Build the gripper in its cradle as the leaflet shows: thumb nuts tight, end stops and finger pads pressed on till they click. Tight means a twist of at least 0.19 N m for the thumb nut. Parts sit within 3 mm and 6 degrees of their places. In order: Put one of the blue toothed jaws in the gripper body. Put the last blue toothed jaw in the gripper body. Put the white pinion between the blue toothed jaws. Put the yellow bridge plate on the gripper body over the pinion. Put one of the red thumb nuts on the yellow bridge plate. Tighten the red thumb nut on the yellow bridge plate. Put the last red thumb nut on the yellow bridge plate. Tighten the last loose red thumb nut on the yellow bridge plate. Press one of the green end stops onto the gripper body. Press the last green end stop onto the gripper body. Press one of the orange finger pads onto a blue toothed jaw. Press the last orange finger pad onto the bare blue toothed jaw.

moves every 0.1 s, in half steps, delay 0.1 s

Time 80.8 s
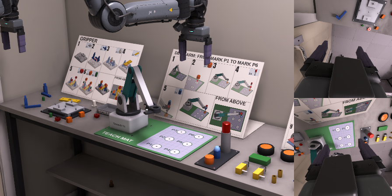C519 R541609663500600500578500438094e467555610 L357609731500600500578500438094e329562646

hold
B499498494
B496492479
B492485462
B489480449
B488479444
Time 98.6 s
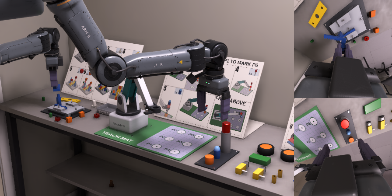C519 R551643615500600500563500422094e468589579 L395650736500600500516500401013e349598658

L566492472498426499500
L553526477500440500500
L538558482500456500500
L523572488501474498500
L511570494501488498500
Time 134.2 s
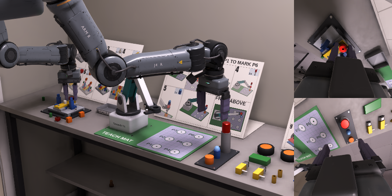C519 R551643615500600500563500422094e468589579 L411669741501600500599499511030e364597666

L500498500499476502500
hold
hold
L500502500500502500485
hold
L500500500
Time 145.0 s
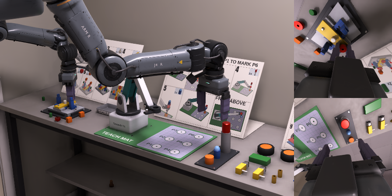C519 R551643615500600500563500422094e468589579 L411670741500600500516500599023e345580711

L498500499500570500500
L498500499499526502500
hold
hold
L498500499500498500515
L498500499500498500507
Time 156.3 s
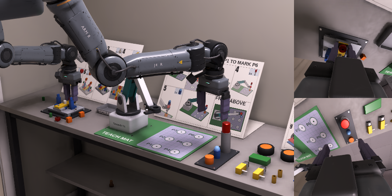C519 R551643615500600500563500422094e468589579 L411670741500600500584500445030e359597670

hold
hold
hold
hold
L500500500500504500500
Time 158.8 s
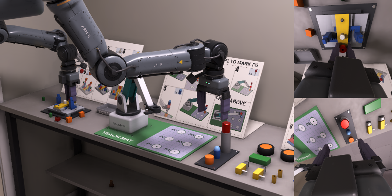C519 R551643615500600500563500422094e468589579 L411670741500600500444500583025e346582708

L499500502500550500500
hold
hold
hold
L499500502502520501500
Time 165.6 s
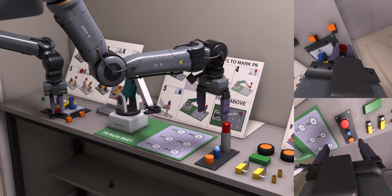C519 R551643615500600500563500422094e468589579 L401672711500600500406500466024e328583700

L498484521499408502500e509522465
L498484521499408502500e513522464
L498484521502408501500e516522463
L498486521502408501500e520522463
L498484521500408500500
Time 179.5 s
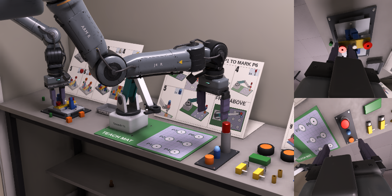C519 R551643615500600500563500422094e468589579 L399669727500600500586500551030e340555732

L501500498500452500500
L500500500500410500500
L498500499500392500500
L500500500500390500500
L500500500500390500500
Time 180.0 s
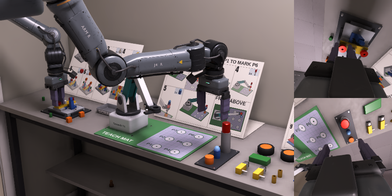C519 R551643615500600500563500422094e468589579 L399669726500600500545500589030e338557730

L500500500500390500500
L500500500502390501500
L500500500502388501500
L500500500500390500500
L500500500501390498500e486522481
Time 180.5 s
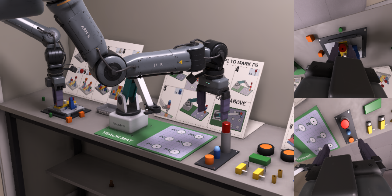C519 R551643615500600500563500422094e468589579 L399669726500600500444500583030e335561727

L500500500500390500500
L499502497500390500500
L500500500500390500500
L500500500500388500500
L500500500500388500500
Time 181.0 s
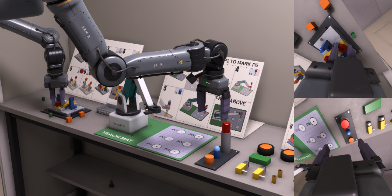C519 R551643615500600500563500422094e468589579 L399669726500600500400500493030e332566722

L500500500502390501500
L500500500500390500500
L500502500500390500500
L500502500500390500500
L500500500500390500500
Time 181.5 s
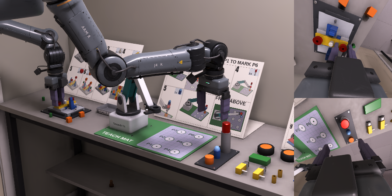C519 R551643615500600500563500422094e468589579 L399669726500600500448500415030e330572716

L500500500500388500500
L502500501500388500500e500530459
L501500498500390500500
L501500498500390500500
L500500500500390500500
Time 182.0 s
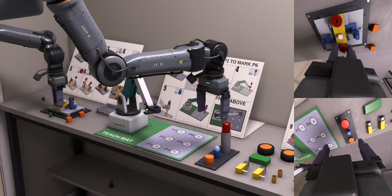C519 R551643615500600500563500422094e468589579 L399669726500600500549500413030e330580706

L499500502500398500500
L498502499500436500500
hold
L502500501502498501500
L502498501
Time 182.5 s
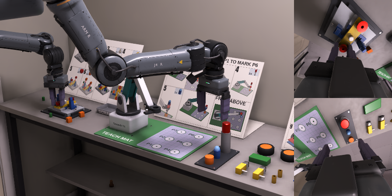C519 R551643615500600500563500422094e468589579 L399670726500600500597500476030e331585698

hold
L500500500500500500485
hold
hold
L500500500
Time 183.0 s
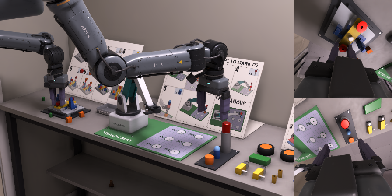C519 R551643615500600500563500422094e468589579 L399669726500600501597500476030e331585698

hold
hold
L500500500500508500500
L500500500500548500500
L500500500500590500500
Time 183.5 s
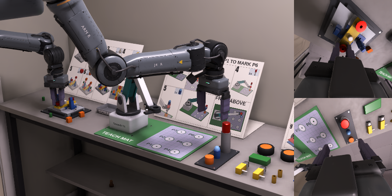C519 R551643615500600500563500422094e468589579 L399669726500600501595500469023e331585698

L500500500499606502500
L500500500499610502500
L499500502500610500500
L499500502500610500500
L499500502500610500500
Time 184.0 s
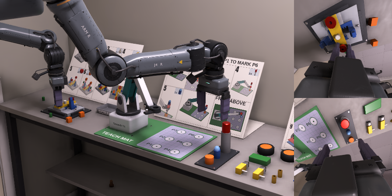C519 R551643615500600500563500422094e468589579 L399669726500600500523500403023e330577709

L499500502500612500500
L499500502502610501500
L499500502502610501500
L499500502500610500500
L499500502500610500500
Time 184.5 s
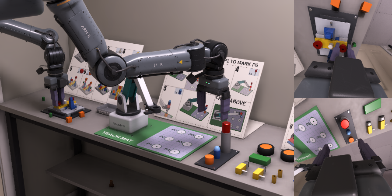C519 R551643615500600500563500422094e468589579 L399670726500600500427500432023e331570717

L499500502502610501500
L499500502502612501500
L499500502502612501500
L499500502500610500500
L499500502499610502500
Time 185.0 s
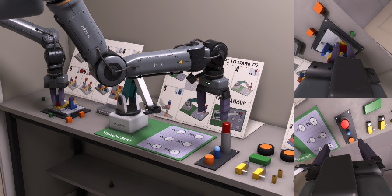C519 R551643615500600500563500422094e468589579 L399670726500600500402500520023e333565723

L499500502502612501500
L499500502500612500500
L499500502500610500500
L499500502500610500500
L499500502500610500500
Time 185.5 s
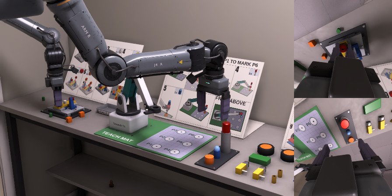C519 R551643615500600500563500422094e468589579 L399670726500600500480500598023e336560728

L499500502502612501500
L499500502502612501500
L499500502500610500500
L499500502500602500500
L499500502500564500500
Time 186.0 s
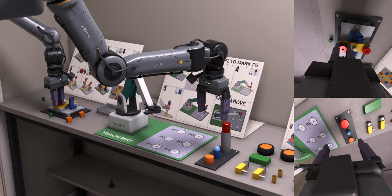C519 R551643615500600500563500422094e468589579 L399670726501600500575500567023e339556731

L499500502502522501500
L499500502502504501500
hold
hold
L499500502499498502514
L499500502499500502507
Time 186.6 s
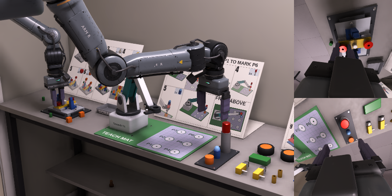C519 R551643615500600500563500422094e468589579 L399670726500600500586499551023e339555732

L499500502500500500500
hold
hold
hold
L503500499500492500500
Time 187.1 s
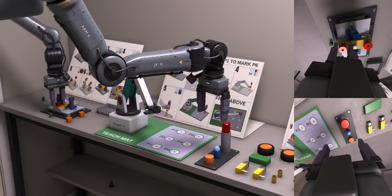C519 R551643615500600500563500422094e468589579 L399670727500600500586500551030e340555732

L501500498500454500500
L501500498500412500500
L501500498500392500500
L500500500500390500500
L500500500500390500500
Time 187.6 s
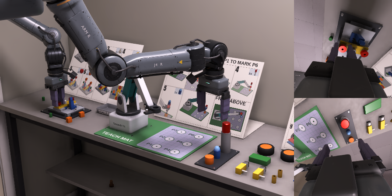C519 R551643615500600500563500422094e468589579 L399670726500600500555500584030e338557730

L498500499500390500500
L500500500502388501500
L499500502502388501500
L500502500500390500500
L500502500501390498500
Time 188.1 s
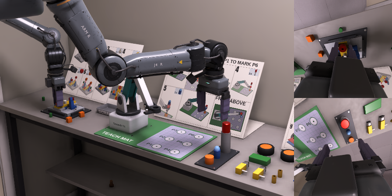C519 R551643615500600500563500422094e468589579 L399670726500600500445500583030e335561727

L500500500500390500500
L500500500500390500500
L502500501502390501500
L501500498500390500500
L498500499500388500500
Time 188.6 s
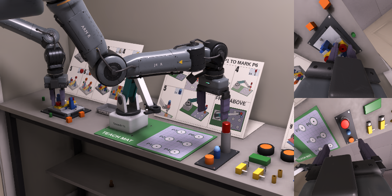C519 R551643615500600500563500422094e468589579 L399670726500600500400500493030e333566722

L497500501500388500500e490526472
L500500500500390500500
L501502498500390500500
L501500498500390500500
L500500500500390500500
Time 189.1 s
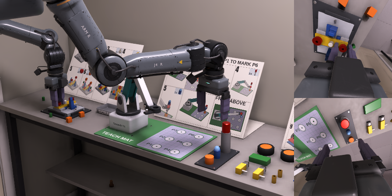C519 R551643615500600500563500422094e468589579 L399670726500600500457500410030e330572715

L500500500500390500500
L502500501500388500500
L500500500499388502500
L500500500499390502500
L500500500502390501500
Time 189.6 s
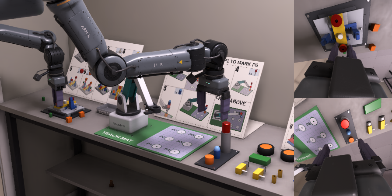C519 R551643615500600500563500422094e468589579 L399670726500600500558500419030e330579706

L500502500502398501500
L499502497500438500500
L500500500500478500500
hold
hold
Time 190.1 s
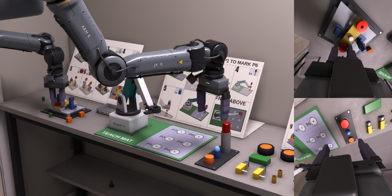C519 R551643615500600500563500422094e468589579 L399670726500600500597500476030e331585698

L500500500500500500484
hold
hold
L500500500
L500500500500510500500
L500500500500548500500
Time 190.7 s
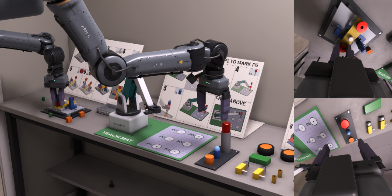C519 R551643615500600500563500422094e468589579 L399670726500600500597500476023e331585698

L500500500500588500500
L499500502500608500500
L499500502500610500500
L499500502500610500500
L501500503500610500500
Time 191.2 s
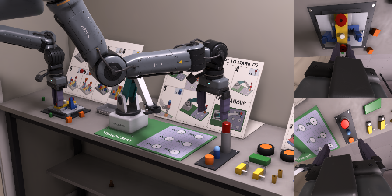C519 R551643615500600500563500422094e468589579 L399670726500600500561500421023e330579707

L501500503500610500500
L501500503500610500500
L501500503500612500500
L501500503500612500500
L501500503500610500500
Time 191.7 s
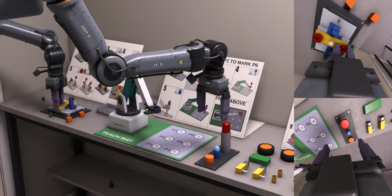C519 R551643615500600500563500422094e468589579 L399670726500600500461500408022e331572716

L501500503500610500500
L501500503500610500500
L501500503500610500500
L502500501500610500500
L502500501500612500500
